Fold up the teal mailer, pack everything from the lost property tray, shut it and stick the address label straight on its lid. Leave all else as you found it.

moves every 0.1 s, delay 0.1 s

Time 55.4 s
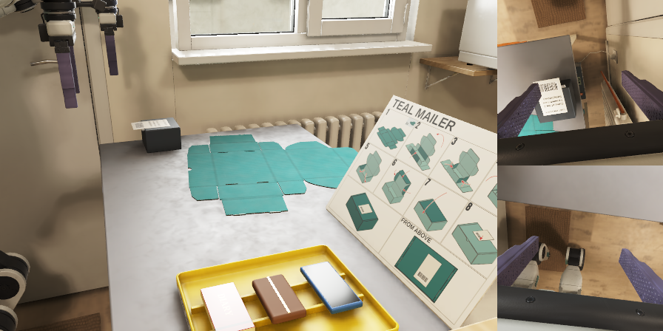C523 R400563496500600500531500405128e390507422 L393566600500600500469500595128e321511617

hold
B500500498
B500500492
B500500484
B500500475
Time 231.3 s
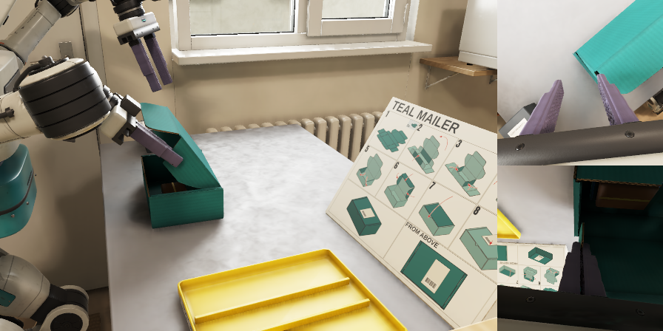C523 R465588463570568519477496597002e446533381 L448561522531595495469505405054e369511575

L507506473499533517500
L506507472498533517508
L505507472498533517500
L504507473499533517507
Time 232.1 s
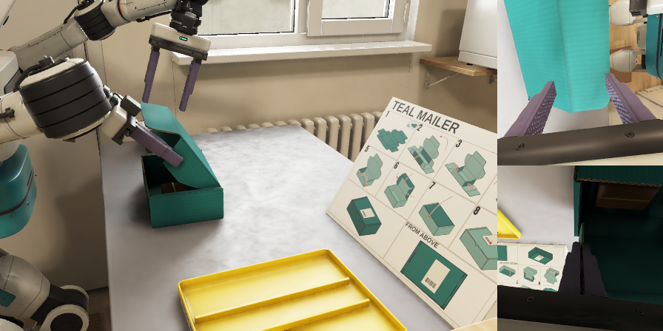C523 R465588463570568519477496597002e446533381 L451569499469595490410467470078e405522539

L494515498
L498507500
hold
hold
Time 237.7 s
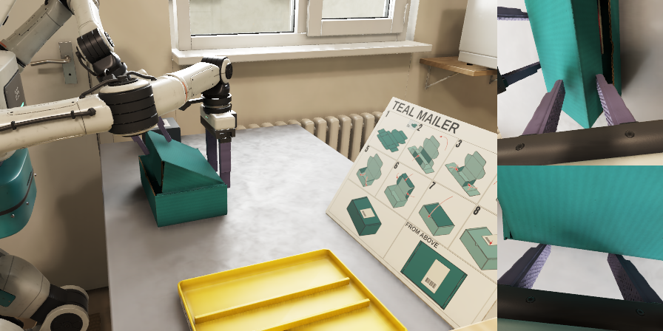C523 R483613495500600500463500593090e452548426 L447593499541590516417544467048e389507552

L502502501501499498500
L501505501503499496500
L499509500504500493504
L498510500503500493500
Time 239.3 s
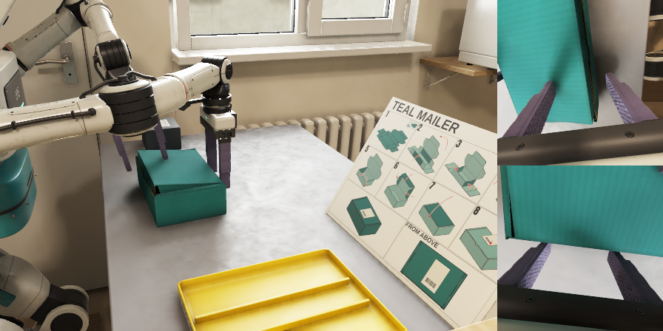C523 R483613495500600500463500593090e452548426 L440603496516599507409517463080e394515555

L498510499498500506500
L499508500
L499505500
hold
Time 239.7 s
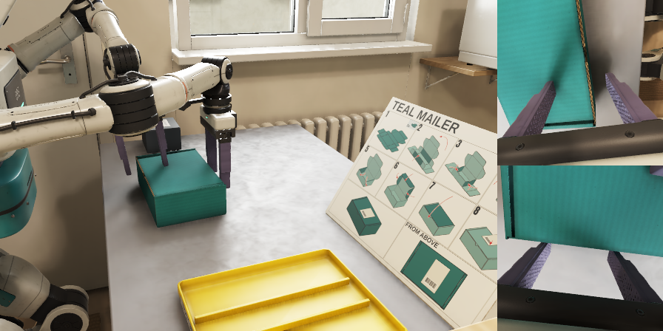C523 R483613495500600500463500593090e452548426 L439607496510599504408511463080e396519556

hold
R502498502500499500500 L498491499499499501500
R504493504 L496477500499498501500e491489501
R505479504500499500500 L492463512e481484510
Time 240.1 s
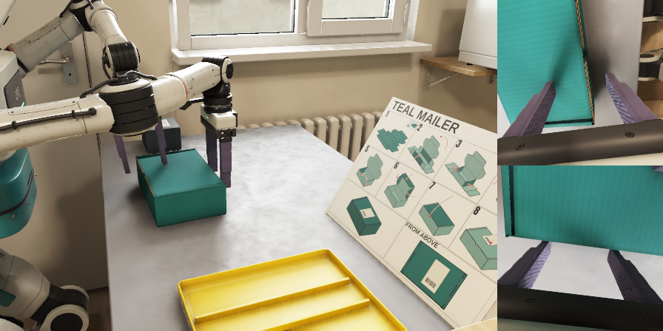C523 R484612495500600500462500593090e452548427 L439604496510599504408510462080e396518556

R504468502 L488457526500500500497e472485522
R502470502 L483461536500501498500
R501478501 L479469541500501496491
R500482500 L476483546500502492500
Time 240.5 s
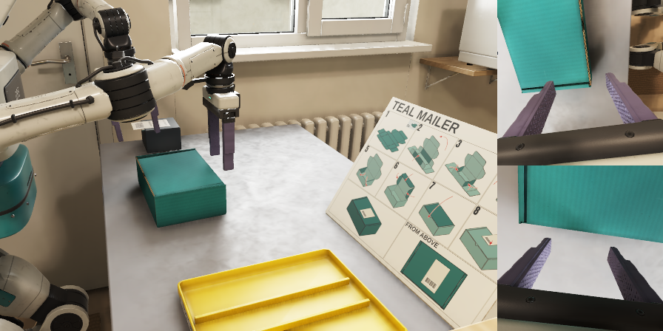C523 R485601496500600500462500592090e450543430 L433587508513599503408513462080e384512565

R500483499 L473494548500503489493
R502483498 L472499548500503488500e436523545
R504483496500500500484 L472501548500503488493e431533540
R505485493 L472501549500504489500e428547536
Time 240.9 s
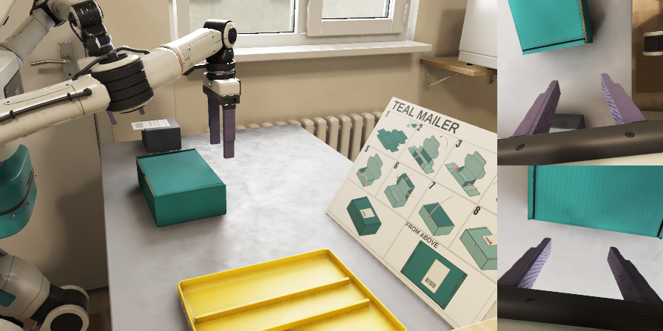C523 R486593495500600500462500592090e449539431 L421583529530595501411528466058e358518585

R506487491500500500469 L472501549500504489494e427558526
R508489489 L472501548499503489500
R509490489499500500460 L471501548499503490494
R509491489499500500480 L472500548499503489500
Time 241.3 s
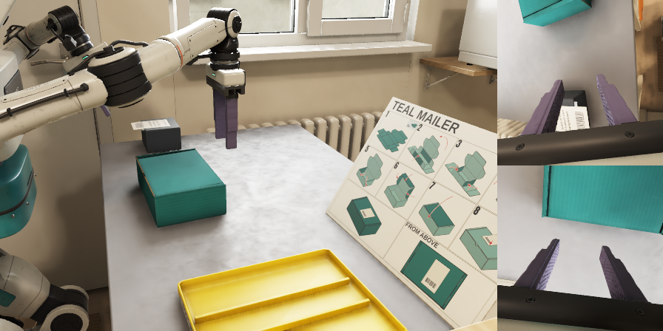C523 R489587491500600500462500592054e449536430 L409584550547588497415544470046e325544597

R509492488500500500484 L473500547500503488493
R510492487 L473502548501502488500e460573466
R509492488 L475506547501502487493e469567459
R506495493 L490522534500503487500e476558456
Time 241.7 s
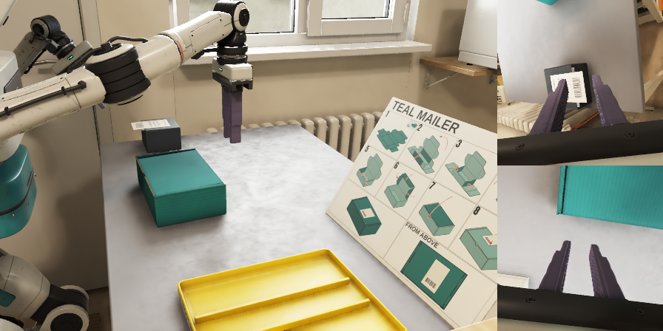C523 R493583486500600500461500592030e449535428 L397584571563577493424559473032e302579586

L507538518500503487500e482547455
L510530507501502492500e490528470
L503512503
hold
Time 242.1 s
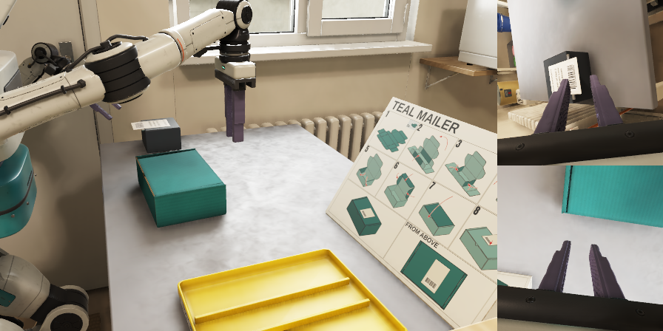C523 R494582485500600500462500592030e449534428 L398595578574567490433571476032e294600569

hold
R500500500
hold
hold
L500499501
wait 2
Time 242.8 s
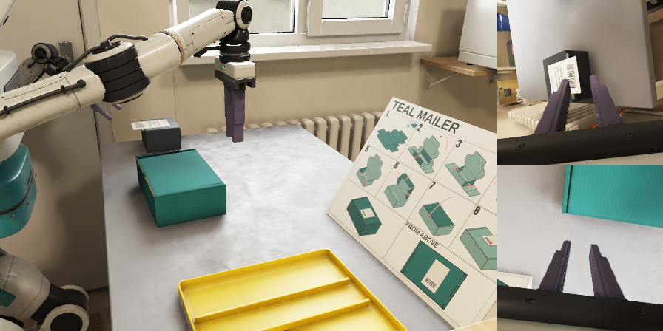C523 R494582485500600500462500592030e449534428 L397595578574567491433570476032e293600569

hold
L510511501
L519522502
L522523502
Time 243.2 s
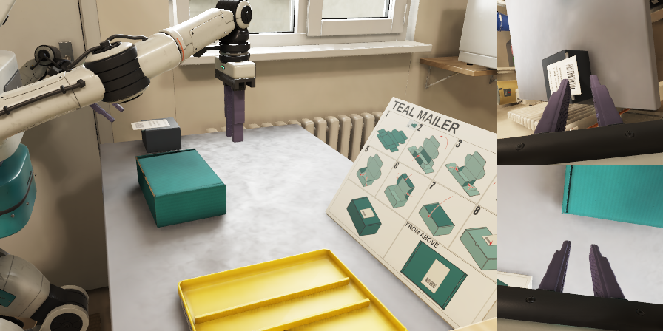C523 R494582485500600500462500592030e449534428 L401599579574567491433570476032e293599569

L522517502500500500497e499487511
L522510501
L520504500500500499496
L512500500
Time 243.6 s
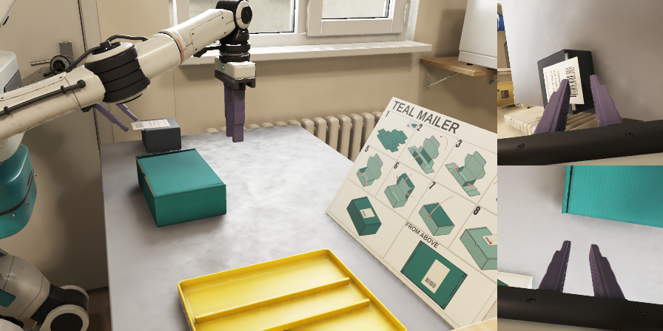C523 R494582485500600500462500592030e449534428 L410605579573567490433570476032e294594574

L504499500500500500496
L500498501
L500498500500500500496
L500498500
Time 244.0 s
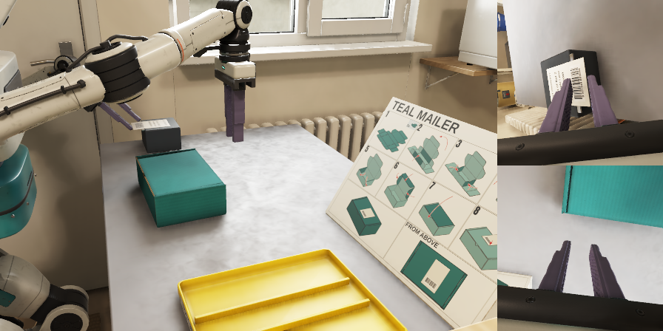C523 R494582485500600500462500592030e449534428 L412605579574567490433570476021e296592577

L500499500500500500496
hold
L501500500500500499496
hold
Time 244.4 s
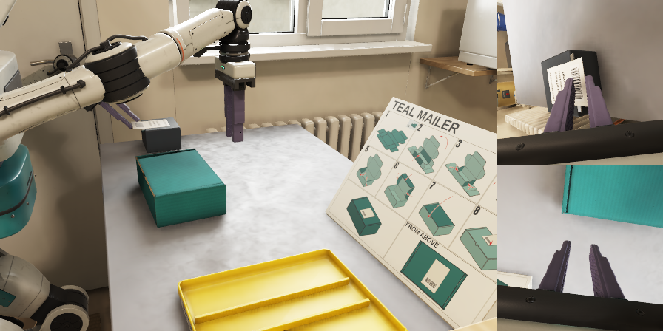C523 R494582485500600500462500592030e449534428 L412604579573567490433570476014e296592577

L502500500500500500496
hold
L502501501500500500497
hold
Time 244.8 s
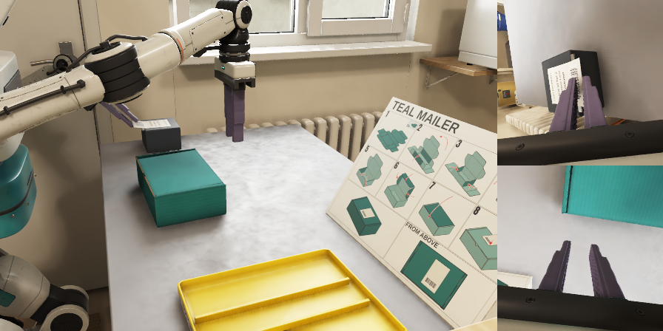C523 R494582485500600500462500592030e449534428 L412604579574567490433570476006e296592577

L500497500500500500497
L499490499
L494485498e504497505
L489476496e505496506
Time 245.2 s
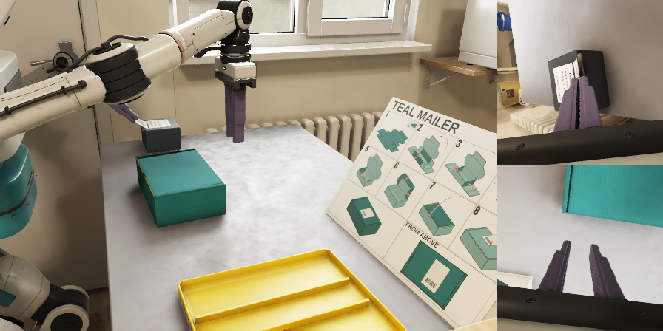C523 R494583485500600500462500592030e449534428 L413600580575566491434571476001e296591577

L488468496e505495507
L490467495e508492510
L494465489500500499500
L501464480500500498500
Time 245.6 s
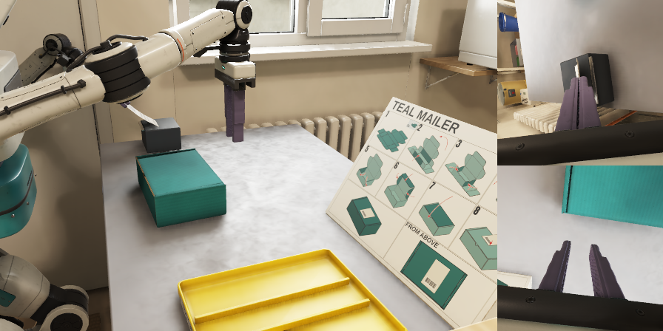C523 R494582485500600500462500592030e449534428 L408586577574566491434571476000e299589580

L513474469
L524489460499502501500e519465523
L529497456497503503500e525456524
L530498455497503505500
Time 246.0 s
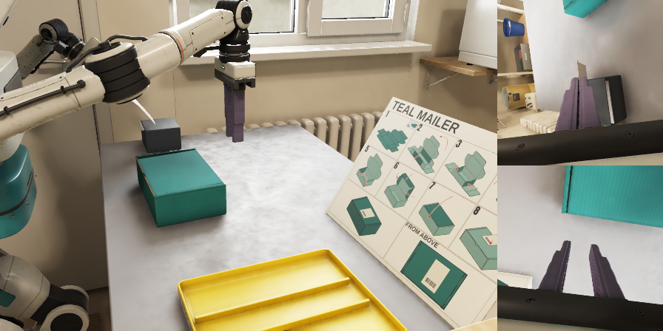C523 R494582485500600500462500592030e449534428 L415577563574567489433570476000e305577589

L530499454498502505500
L530499454499501504500
L530499454501499502500
L531499454502497499500e554432491
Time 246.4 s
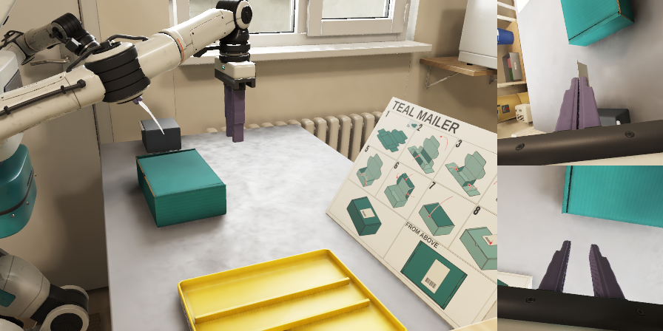C523 R494582485500600500462500592030e449534428 L428577542568572487427565476000e322549597

L531498454502496496500e555438482
L530498455502496493500e557448475
L530498454501498492500e557458470
L530498454500499492500e557468465
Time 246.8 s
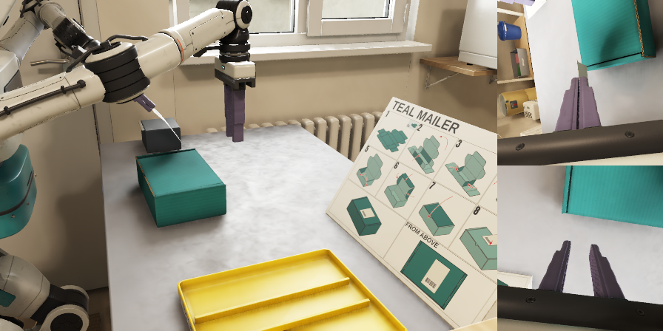C523 R494582485500600500462500592030e449534428 L441576522573568495433570475000e347521589

L529499455500499494500e554477463
L527501457e548484462
L522503463e538490467
L515504472e528495475
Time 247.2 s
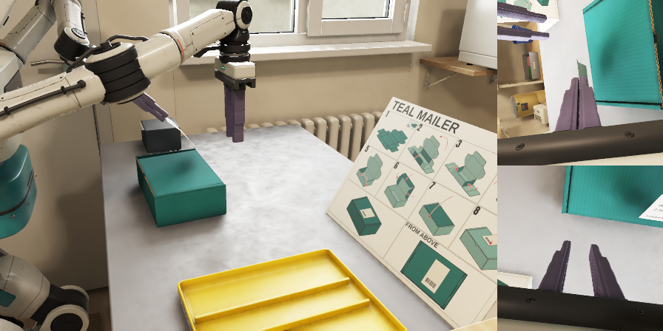C523 R494583485500600500462500592030e449534428 L453577503577564496437574474000e371509572

L511506477e522498479
L511506477e520500480
L508505484e514501486
L503502494
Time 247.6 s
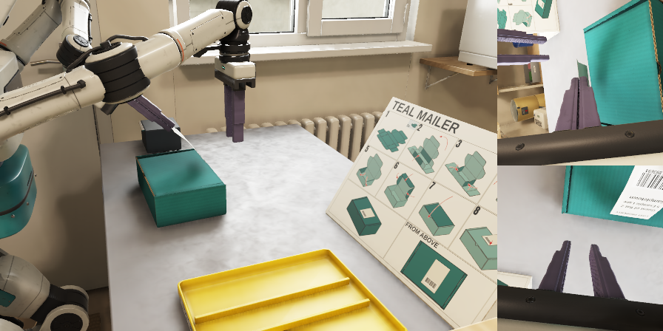C523 R494583485500600500462500592030e449534428 L458579492577564496438574474000e382507561

hold
hold
L497506499
L495512498
